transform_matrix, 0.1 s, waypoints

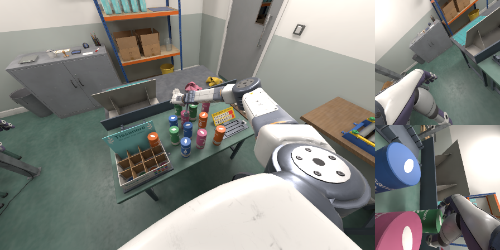R 754 -360 140, 50 -32 -81, 68 72 14, 50, tips 15 2 124, 15 91 125, 6 43 74, -10 40 66, -21 39 59. L 713 396 350, 0 0 -100, -100 0 0, 96, tips 15 12 123, 21 -106 124, 4 -106 125, -13 -107 122, -28 -104 102. Base. Camera 115 -41 736, 55 -35 -76, -53 -85 0
right matrix: -0.536 0.680 0.500 0.754 0.619 0.719 -0.316 -0.360 -0.574 0.140 -0.806 0.140; gripper: 0.050; thumb: 0.015 0.002 0.124; index: 0.015 0.091 0.125; middle: 0.006 0.043 0.074; ring: -0.010 0.040 0.066; little: -0.021 0.039 0.059
left matrix: 0.000 -1.000 0.000 0.713 -1.000 0.000 0.001 0.396 -0.001 0.000 -1.000 0.350; gripper: 0.096; thumb: 0.015 0.012 0.123; index: 0.021 -0.106 0.124; middle: 0.004 -0.106 0.125; ring: -0.013 -0.107 0.122; little: -0.028 -0.104 0.102
base: 0.000 0.000 0.000

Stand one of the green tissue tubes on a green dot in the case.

right matrix: -0.534 0.682 0.499 0.754 0.620 0.718 -0.317 -0.360 -0.574 0.141 -0.807 0.140; gripper: 0.032; thumb: 0.015 0.013 0.124; index: 0.015 0.081 0.126; ring: -0.010 0.041 0.065; little: -0.021 0.039 0.060
left matrix: 0.000 -1.000 -0.001 0.712 -1.000 0.000 0.001 0.395 -0.001 0.001 -1.000 0.350
